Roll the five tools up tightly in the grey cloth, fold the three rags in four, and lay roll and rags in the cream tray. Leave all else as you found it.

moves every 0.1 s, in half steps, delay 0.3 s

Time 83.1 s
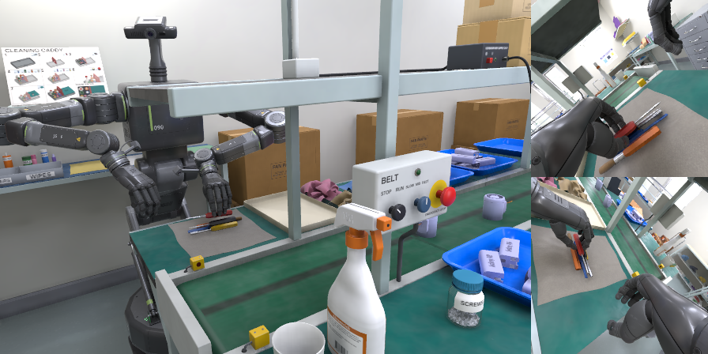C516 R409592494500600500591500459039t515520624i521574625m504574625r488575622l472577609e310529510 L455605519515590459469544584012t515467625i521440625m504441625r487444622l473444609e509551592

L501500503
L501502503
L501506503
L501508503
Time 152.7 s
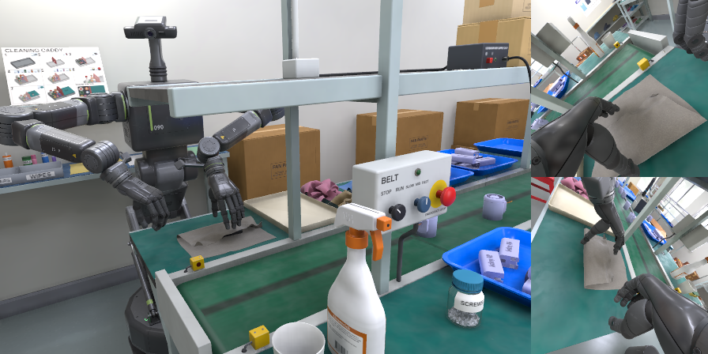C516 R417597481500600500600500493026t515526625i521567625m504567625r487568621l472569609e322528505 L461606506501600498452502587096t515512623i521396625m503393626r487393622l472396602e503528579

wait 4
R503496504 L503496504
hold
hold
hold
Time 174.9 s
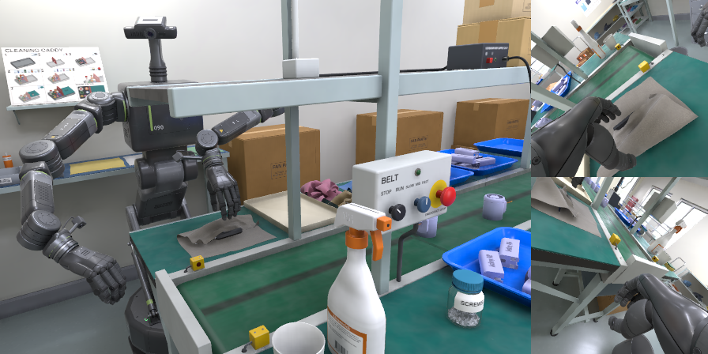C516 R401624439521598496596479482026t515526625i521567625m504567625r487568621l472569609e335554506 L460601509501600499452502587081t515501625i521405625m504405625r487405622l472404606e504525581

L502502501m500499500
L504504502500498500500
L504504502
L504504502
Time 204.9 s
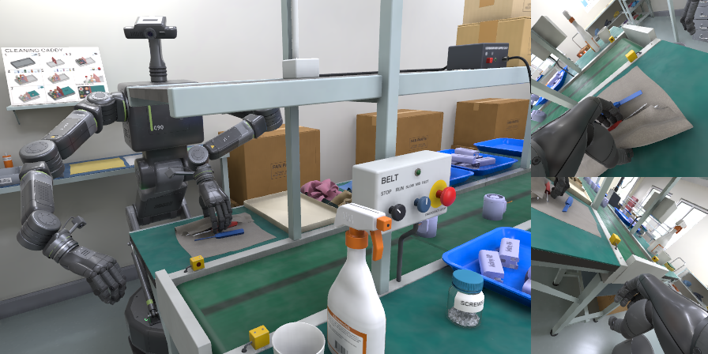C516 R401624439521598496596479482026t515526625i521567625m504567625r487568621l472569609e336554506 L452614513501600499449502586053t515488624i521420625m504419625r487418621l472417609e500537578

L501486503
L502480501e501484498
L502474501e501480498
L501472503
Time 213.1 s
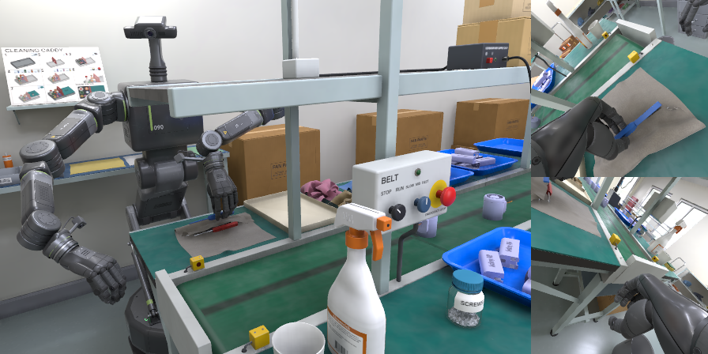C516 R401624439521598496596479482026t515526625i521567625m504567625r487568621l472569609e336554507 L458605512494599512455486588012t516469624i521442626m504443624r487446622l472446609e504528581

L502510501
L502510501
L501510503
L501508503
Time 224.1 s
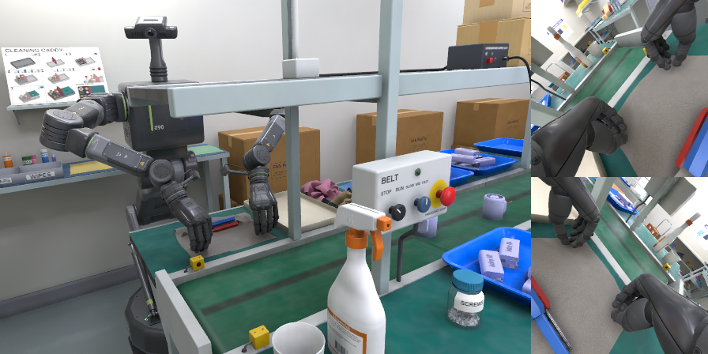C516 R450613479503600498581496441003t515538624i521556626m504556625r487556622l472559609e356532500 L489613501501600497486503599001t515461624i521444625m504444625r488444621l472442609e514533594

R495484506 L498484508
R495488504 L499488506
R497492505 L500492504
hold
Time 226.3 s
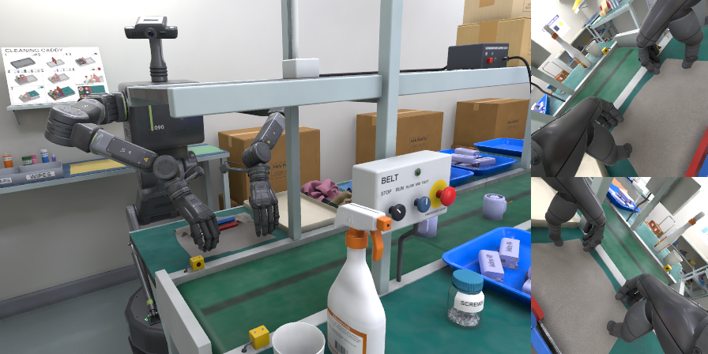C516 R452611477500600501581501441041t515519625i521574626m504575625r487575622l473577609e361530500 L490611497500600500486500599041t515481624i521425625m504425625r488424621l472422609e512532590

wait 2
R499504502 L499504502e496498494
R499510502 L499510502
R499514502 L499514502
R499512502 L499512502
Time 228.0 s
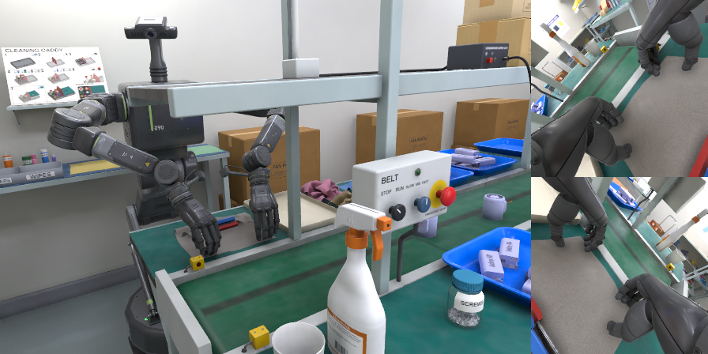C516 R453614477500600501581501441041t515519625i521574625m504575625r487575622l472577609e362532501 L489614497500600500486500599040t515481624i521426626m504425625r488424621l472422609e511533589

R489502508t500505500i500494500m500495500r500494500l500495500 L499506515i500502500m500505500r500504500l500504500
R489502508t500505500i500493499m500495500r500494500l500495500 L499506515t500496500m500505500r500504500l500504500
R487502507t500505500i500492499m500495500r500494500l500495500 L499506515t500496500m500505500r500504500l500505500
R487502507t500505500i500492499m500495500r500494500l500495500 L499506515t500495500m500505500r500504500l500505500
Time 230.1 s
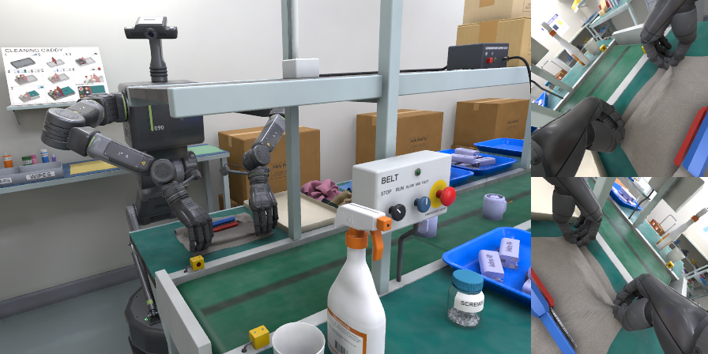C516 R449614479499600501581501441000t516545622i521557625m504554624r487553622l473555609e358532500 L489614501500600500486500599000t517450620i521437624m505449624r488445621l473442610e513533592

R498492504t500506498 L498492504t500495498
R495486504i499494498l500499500 L496486507
R494480508t500505498r500499500 L495480509
R493478510t500504499i500495499 L495478511i500505499m500503499r500501500l500501500
R493476510t500503499m500499500e494482499 L495476513t500496499i500504499
R490478511t500502499 L493478514t500497499
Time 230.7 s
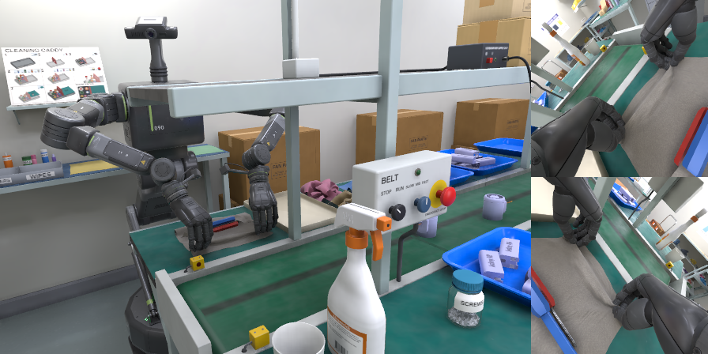C516 R449612480499600501581501441000t516545622i521558625m504554624r487553622l472554609e357531500 L489613502500600500486500599000t517450620i521437625m504450624r488445621l473443610e514532593

R490480511t500501500l500499500 L494478512t499498499
R491484513t499500500i499497499r500499500 L493482514t499500500i500503499m500501500r500501500l500501500
R492482512t499499500m500501500 L495482515t499502501i500501500
R491482513t500499500i500498499 L492482516
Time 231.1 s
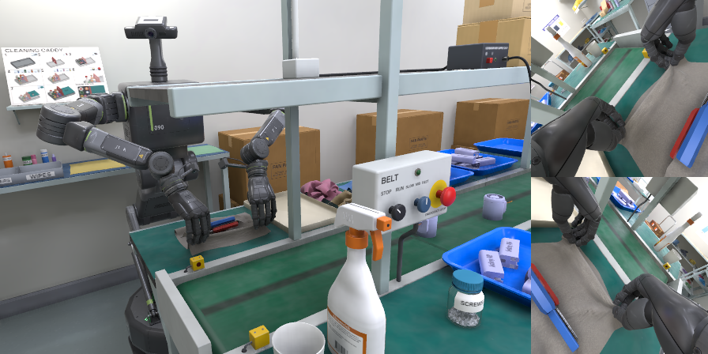C516 R447608482500600501581501441000t516544622i521557625m504554625r487552622l472554609e355527500 L487608504500600500486500599000t517450621i521437625m504451624r488446621l473444610e515529595

R491482513t500498501i500499500 L492480516t498503501e505484507
R491484513t500500501i500499500 L493482514t498504501i500499500
R493486510t500502499i500498499m500499500 L494486512t498504502m500499501
R495490509t500502499 L495490509t499504502
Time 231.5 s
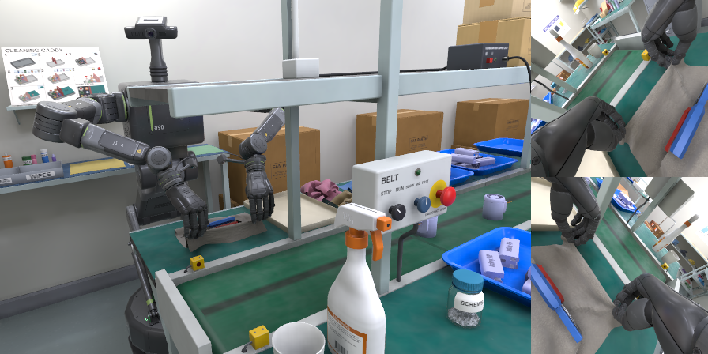C516 R446605484499600501581501441000t515542623i521556625m504555624r487551622l472553609e352526500 L486605507500600500486500599000t517451621i521438625m504452624r488447621l472445610e517527597

Rt500501500i500499500 Lt499509502i500508500m500492501r500497500l500497500
Rt500500501 Li500507501m500492502
Lm500495500
Rr500499500l500499500 Lm500498500
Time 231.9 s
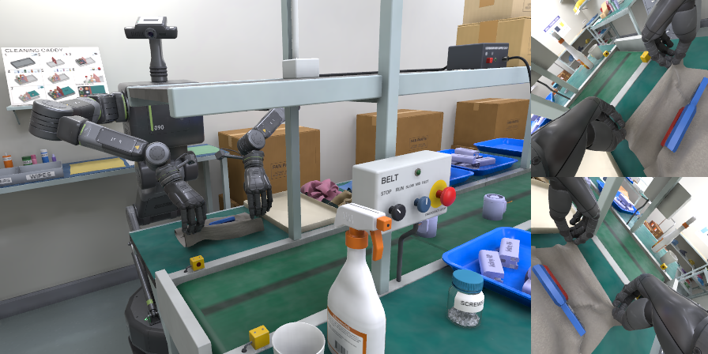C516 R445603485499600501581501441000t515542623i521556625m504554625r487551622l472553609e351525499 L485603509500600500486500599000t517454623i521437625m504451625r488447621l472445610e517526598

hold
hold
Rl500499500
Lt500503501i500497500m500497500r500497500l500496500
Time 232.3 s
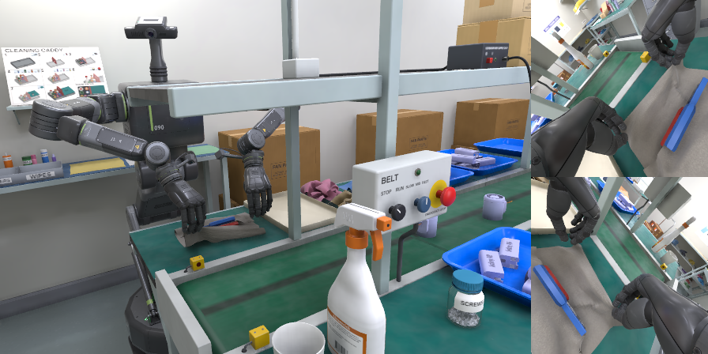C516 R445603486499600501581501441000t515542624i521556625m504554625r487550622l472552609e351525499 L485603509500600500486500599003t515462624i521444626m504444625r488444621l472442610e517526598

Rm500499501 L501500498t500509501i500491500m500491500r500491500l500494500
Rt500499500r500499500 L500502496t500514500i500486500m500486500r500491500l499488500
L502504492t500512500r500490500l500489500
Rt499500500 L504506488r500492500l500491500
Rt500501500 L505508487498500499500
L504508488
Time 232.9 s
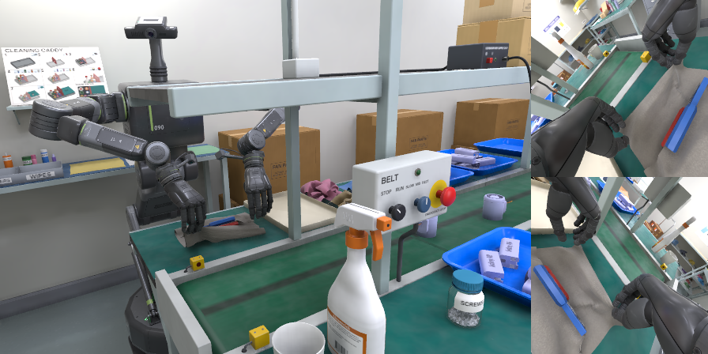C516 R445603486499600501581501441000t515541624i521556625m504553626r487549622l472551609e351525499 L485604508500600500486500599024t515472625i521434626m504433625r488436621l472433610e517526597

Rl500499500 L504508488
Ri500499500 L505508487
L503508486
Rr500499500 L504506488
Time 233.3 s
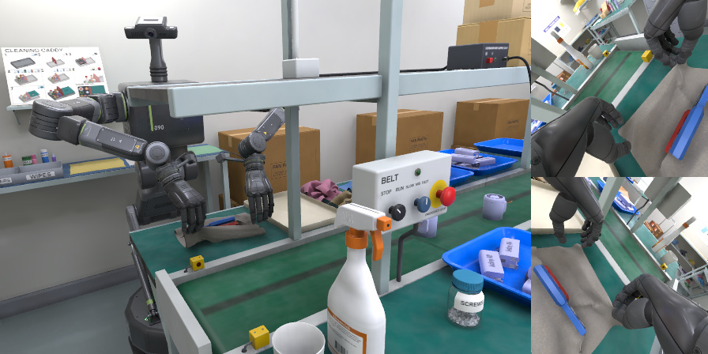C516 R445603486499600501581501441000t515541624i521555625m504553626r487549622l472551609e351525499 L486605505500600500486500599032t515477625i521430626m504429625r488429621l472427610e516528595

L504508488
L503508490498500499500
Rm500499500 L503510490
L501512494
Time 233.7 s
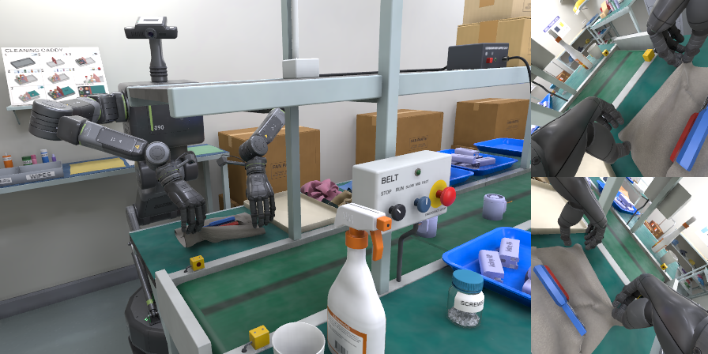C516 R445603486499600501581501441000t515541624i521555625m504553626r487549622l472550609e351525499 L487607502500600500486500599032t515477625i521430626m504429625r488429621l472427610e514529593

L500514496
L501514498
Ri500499500 L500514500
L499514502
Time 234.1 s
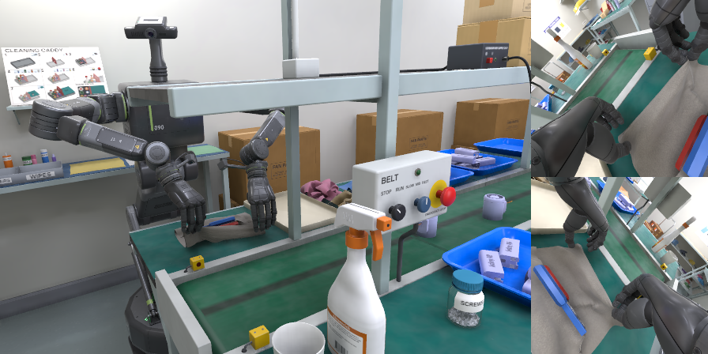C516 R445603486499600501581501441000t515541624i521555625m504553626r487548622l472550609e351525499 L488610500500600499486501599032t515477625i521430626m504429625r488429621l472427610e513531592

L499512502e496504495
L499508502e496500495
hold
hold
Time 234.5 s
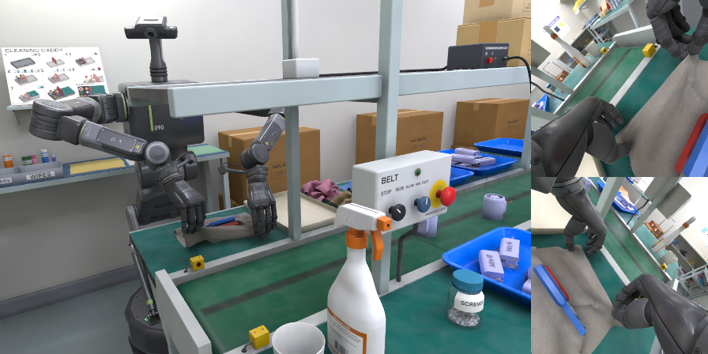C516 R445603486499600501581501441000t515541624i521555626m504553626r487548622l472550609e351525499 L488613500500600499486501599032t515477625i521430626m504429625r488429621l472427610e513533591

L501502503
hold
hold
L500502504t500493500i500506500m500505500r500504500l500504500
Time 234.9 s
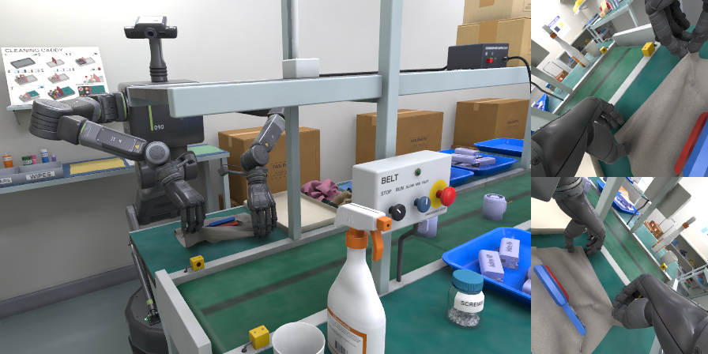C516 R445603486499600501581501441000t515541625i521555626m504553626r487548622l472550609e351525500 L488614500500600499486501599033t515477625i521430626m504429625r488429621l472427610e512533591

L499502506
L500502509i500506500m500505500r500505500l500505500
L500502509t500493500i500506500m500506500r500504500l501506500
R500498500 L501502507t500493500i500506500m500505500r500504500l501506500
L501502507i500506500m500506500r500504500l500506499
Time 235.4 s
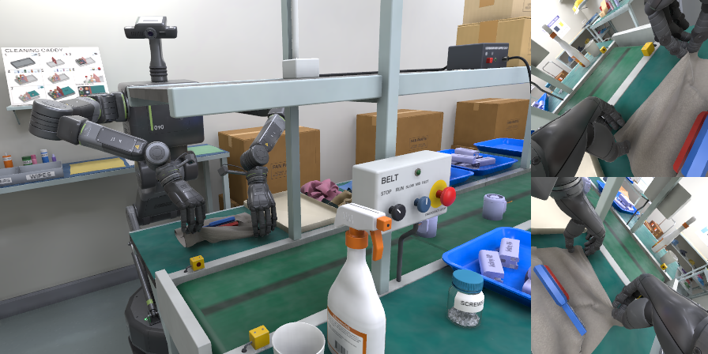C516 R445603486499600501581501441000t515541625i521555626m504553626r487548622l472550609e351525500 L488614501500600499486501599024t515474625i521435626m504434626r488433621l472431610e513532591

Lt500492499i500507500m500506500r500504500l500506499
Lt500491499i500507500m500506500r500504500l500506500
L499502502i500507499m500506499r500504500
L499500502t500493500i500507499m500506500r500505500l500505500
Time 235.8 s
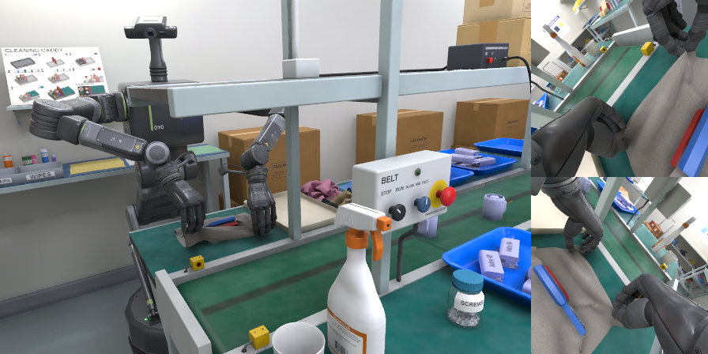C516 R445603485499600501581501441000t515541625i521555626m504553626r487548622l472550609e351525500 L488614502500600499486501599012t515469625i521442626m504441626r488438621l472438609e513532592

Lt500493500i500506499m500505500r500505500l500506500
Lt500492499i500505499m500505500r500505500
Lt500493498i500502499m500501499r500505500l500506500
Lt501487496i499506498m500502499r500508500
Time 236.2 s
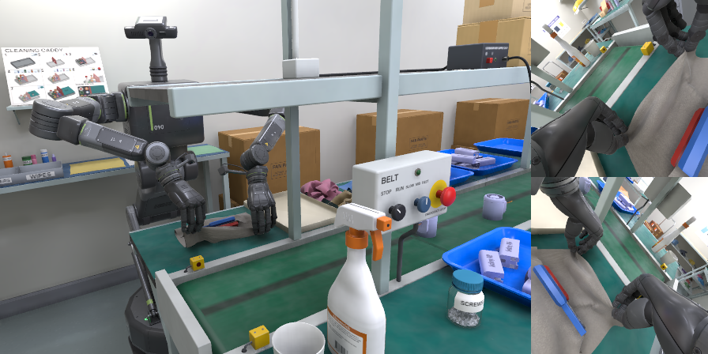C516 R445603485499600501581501441000t515541625i521555626m504553626r487548622l472550609e351525500 L488614502501600499486501599000t515464626i521449626m504448626r488443622l472445609e513532592

Lt501480493i499509497m500504498
Lt502476491i499511496m500505498
hold
hold
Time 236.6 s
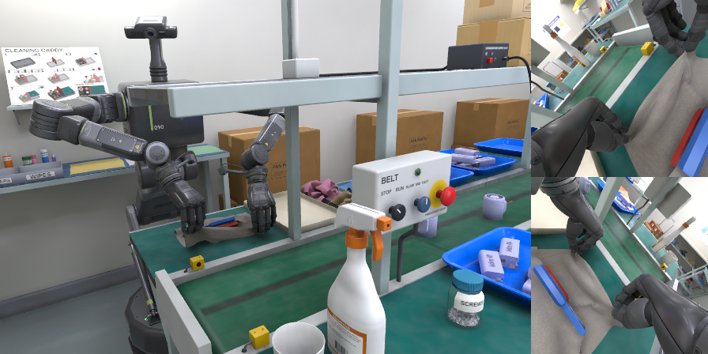C516 R445603485499600501581501441000t515541625i521555626m504553626r487548622l472550609e351525500 L488614502501600499486501599000t515463626i521450626m504450625r488451622l472451609e513532592

Lm501503498
L498498504
L497494505
L496488507
L497482510
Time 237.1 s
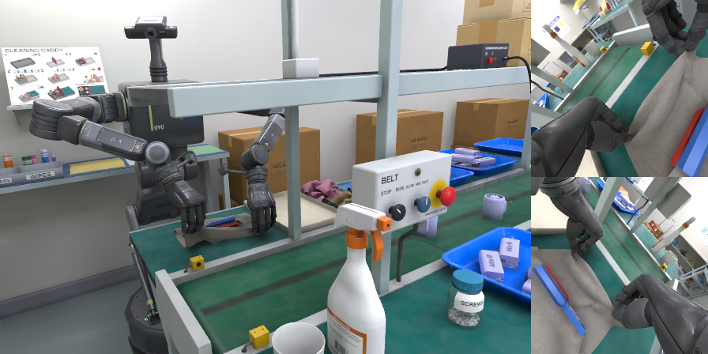C516 R445603485499600501581501441000t515541625i521555626m504553626r487548622l472550609e351525500 L488614502501600499486501599000t515462625i522450626m504452624r488453622l472451609e513533592

L496478512
L495478515
L493478514
L493482514
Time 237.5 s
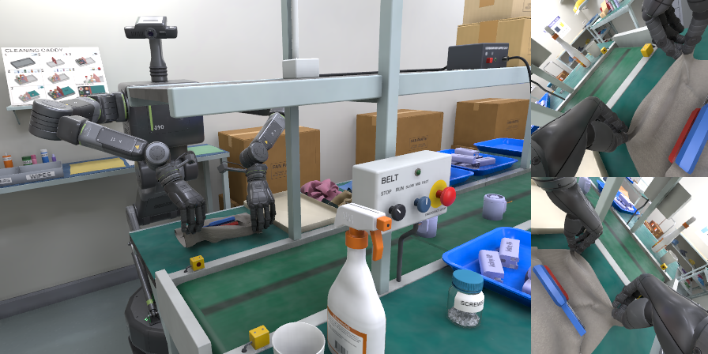C516 R445603485499600501581501441000t515541625i521555626m504553626r487548622l472550609e351525500 L487611503501600499486501599000t515462625i523450626m504451624r488453622l472451609e514531594

L494484512
L493484514
L492482516
L494482517
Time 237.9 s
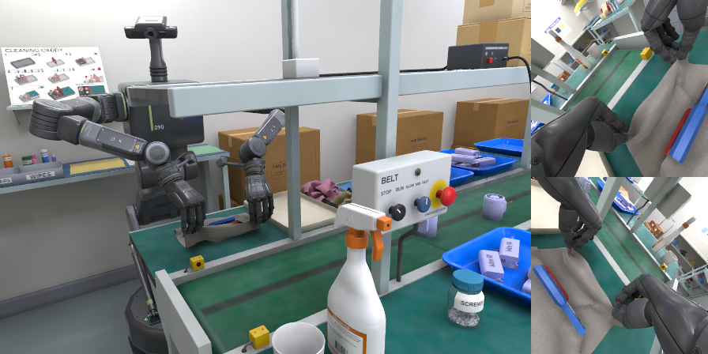C516 R445603485499600501581501441000t515541625i521555626m504553626r487548622l472550609e351525500 L486608506501600499486501599000t515462625i523450626m504451624r488453622l472451609e516529596

L495484515
L494488512
L494492508
hold
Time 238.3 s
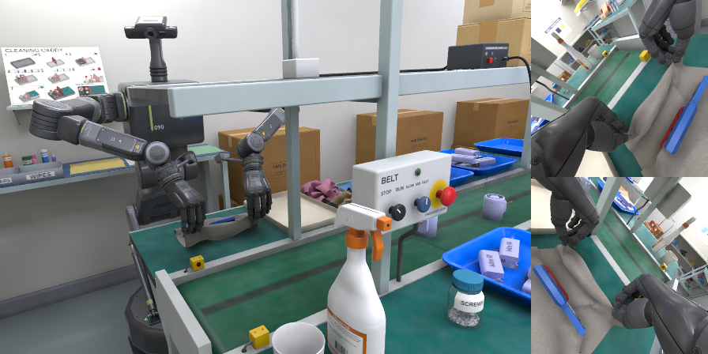C516 R445603485499600501581501441000t515541625i521555626m504553626r487548622l472550609e351525500 L485605509501600499486501599000t515462625i523450626m504451624r488453622l472451609e517528598

hold
hold
R497496505 L497496505
R494492508 L495492509
R491488513 L495488513
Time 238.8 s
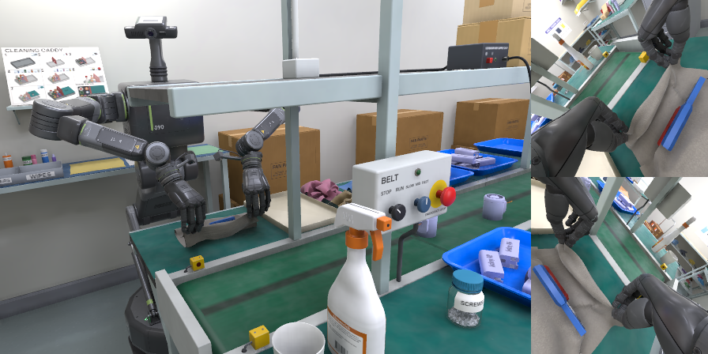C516 R445603485499600501581501441000t515541625i521555626m504553626r487548622l472550609e351525500 L484604509501600499486501599000t515462625i523450626m504451624r488453622l472451609e518527598

R490486515 L494486517e506488510
R489486517 L493486519e506488510
R489486517 L490486520e504490506
R489488517 L490486520
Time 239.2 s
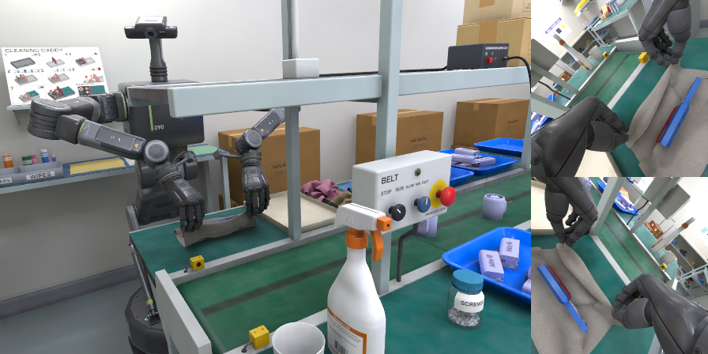C516 R443602487499600501581501441000t515541625i521555626m504553626r487548622l472550609e350524500 L483602511501600499486501599000t515462625i523450626m504451624r488453622l472451609e518526600

R488490519 L490488520
R488492519 L490490520
R488492519 L490492520
R488494519 L490494520
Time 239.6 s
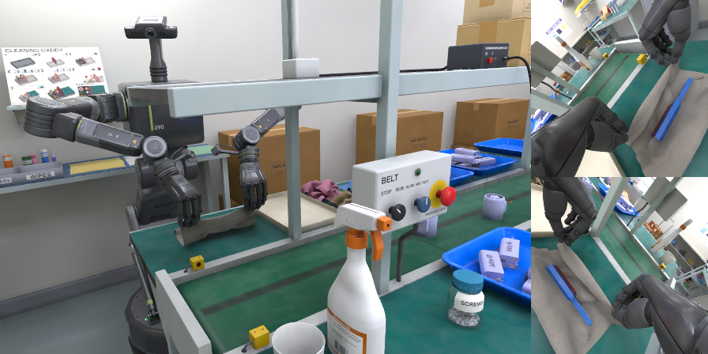C516 R441599491500600501581501441000t515541625i521555626m504553626r487548622l472550609e347523500 L481600515501600499486501599000t515462625i523450626m504451624r488453622l472451609e519525602

R487496520 L487494520
R487498520e493494501 L487496520
R487498520 L487498520
R487498520 L489498521
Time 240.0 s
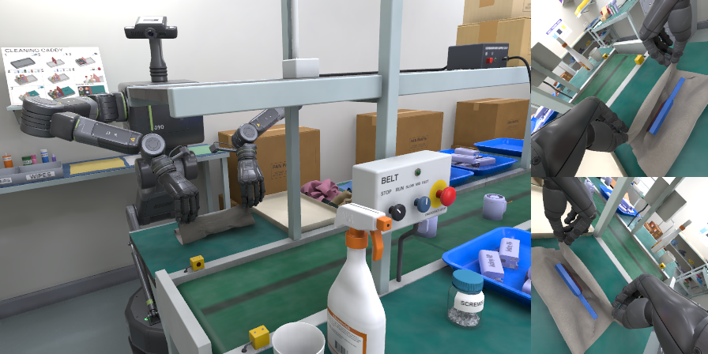C516 R439598494500600501581501441000t515541625i521555626m504553626r487548622l472550609e345523500 L479599519501600499486501599000t515462625i523450626m504451624r488453622l472451609e520524604

R489498521 L487498520
R491498518 L489498517
R493498514t500502500 L494498512
L496498507
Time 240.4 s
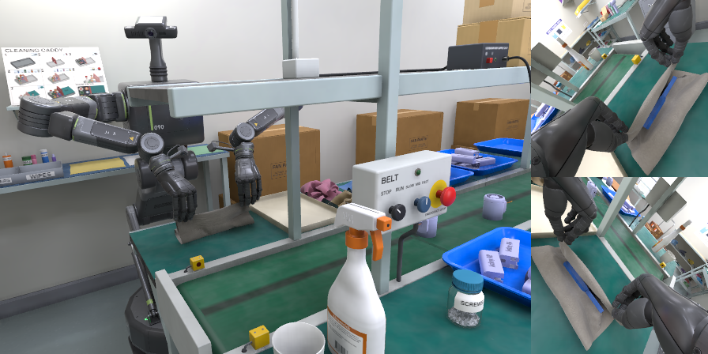C516 R436599498499600501581501441000t515541625i521555626m504553626r487548622l472550609e343523500 L477599523500600499486501599000t515462625i523450626m504451624r488453622l472451609e521525606

Rl500499500
Ri500498499m500499499r500499500
L499498502
hold
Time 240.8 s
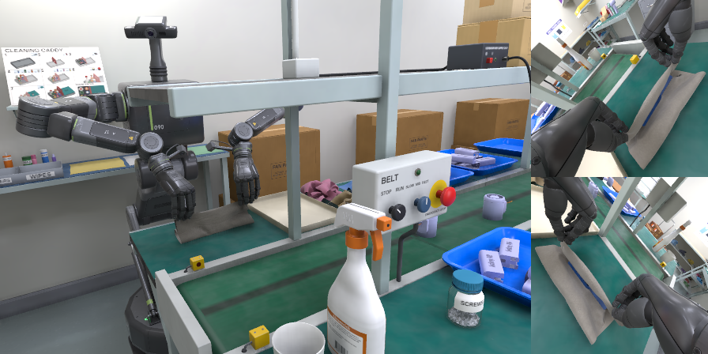C516 R436599499499600501581501441000t515541625i521555625m504552625r487547622l472549609e342523500 L476599524501600499486501599000t515462625i523450626m504451624r488453622l472451609e521525606

Rm500499500
hold
R498498504 L499498502
R497500505 L497500505
R494502508 L495502509
R492504512 L493504514
R490504515 L492504516
R491506518 L489504517
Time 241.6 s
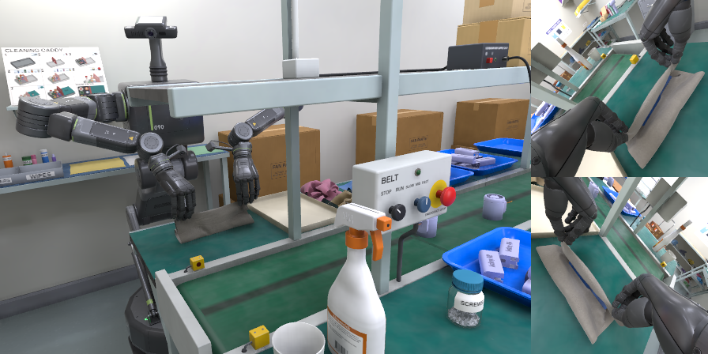C516 R435599500499600501581501441000t515541625i521555625m504552626r487547622l472549609e342523500 L476599525500600499486501599000t515462625i523450626m504451624r488453622l472451609e522525606

R490506520 L489506517e503502504
R489506517 L489506517e503502504
R489506517 L489508517e503504504
R489508517 L489508517e501506503
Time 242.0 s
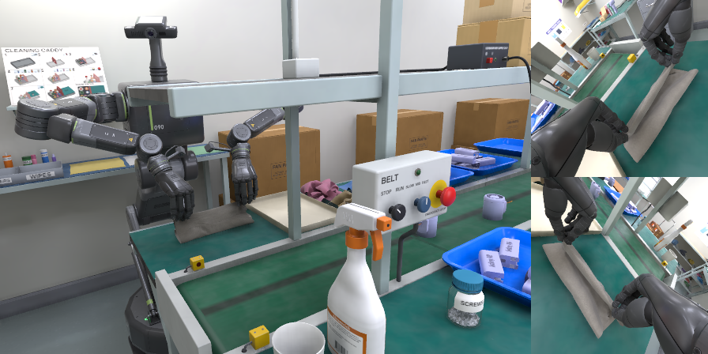C516 R433600503499600501581501441000t515541625i521555625m504552626r487547622l472549609e341525500 L474601528501600499486501599000t515462625i523450626m504451624r488453622l472451609e522527607

R491510518 L491510518e501508503
R492510516 L491510518
R493510514 L492512516
R492508512 L494508512
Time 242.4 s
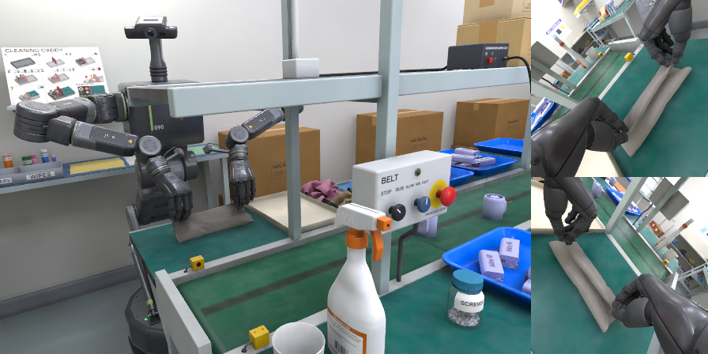C516 R431602506499600501581501441000t515541625i521555625m504552626r487547622l472549609e340526500 L472603531500600499486501599000t515462625i523450626m504451624r488453622l472451609e522528608

R493506510 L494506508
hold
hold
L499498502
